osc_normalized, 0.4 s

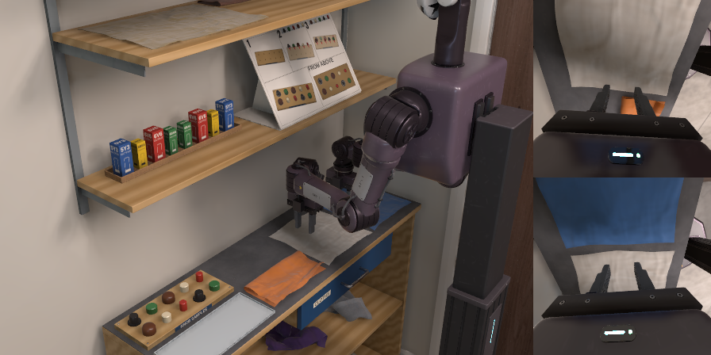R 455 -173 896, 0 0 -100, -100 0 0, 43. L 459 33 896, 0 0 -100, -100 0 0, 43. Base. Camera -589 1445 1966, 58 -68 -45, -76 -64 -1

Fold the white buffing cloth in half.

[0.328, 0.043, -0.047, 0.001, 0.004, -0.008, 0.22, 0.334, 0.038, -0.042, 0.000, 0.000, 0.000, 0.21, 0.000, 0.000, 0.000]
